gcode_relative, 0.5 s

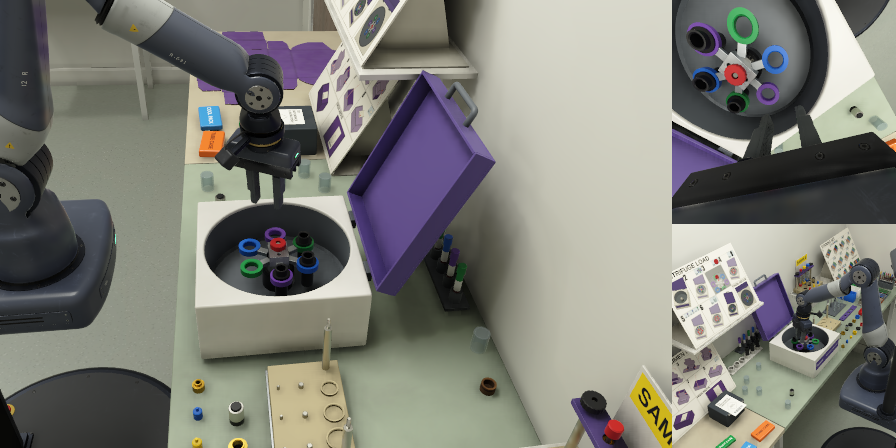R 457 15 169, 4 10 -99, -89 46 1, 32. Base. Camera 400 -862 792, 16 78 -61, 99 -16 6

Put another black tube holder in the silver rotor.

G91 G1 X61.6 Y44.8 Z-10.8 A-15.3 B6.9 C24.1 S31.8
